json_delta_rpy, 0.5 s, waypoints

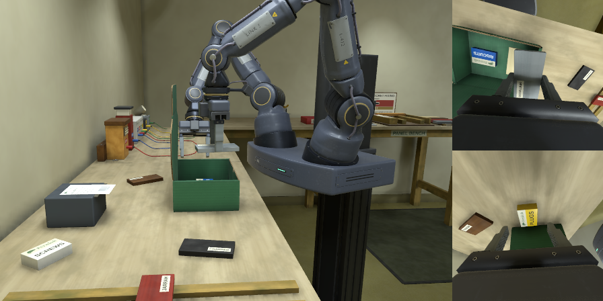R 352 -226 82, 17 44 -88, -93 37 0, 80. L 423 97 176, -1 0 -100, 25 97 0, 54. Base. Camera 824 922 351, -45 -87 -20, -89 46 1

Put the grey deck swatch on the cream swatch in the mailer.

{"right": {"position": {"x": -0.1, "y": -0.3, "z": -0.1}}, "left": {"position": {"x": 3.6, "y": -54.4, "z": -50.3}, "rotation": {"roll": 0.0, "pitch": -0.6, "yaw": -7.7}, "grip": 0.42}, "base": {"forward": -0.1, "left": 0.1, "turn_left": 0.0}}
